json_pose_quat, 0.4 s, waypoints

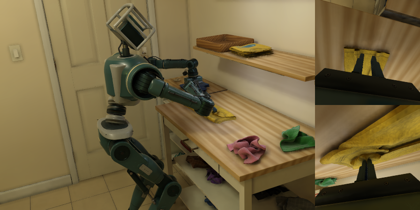R 501 -74 818, 63 -22 -74, 31 95 -1, 3. L 496 180 842, 1 1 -100, 100 -1 1, 22. Base. Camera -390 -1686 1524, 30 89 -33, 93 -35 -9
{"right": {"position": [0.501, -0.074, 0.818], "rotation": [0.353, 0.146, 0.922, -0.063], "gripper": 0.003}, "left": {"position": [0.496, 0.180, 0.842], "rotation": [0.000, 0.710, 0.704, 0.004], "gripper": 0.022}, "base": [0.000, 0.000, 0.000]}

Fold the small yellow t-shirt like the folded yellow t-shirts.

{"right": {"position": [0.501, -0.075, 0.818], "rotation": [0.348, 0.144, 0.924, -0.064], "gripper": 0.013}, "left": {"position": [0.496, 0.180, 0.844], "rotation": [0.004, 0.710, 0.705, 0.001]}}
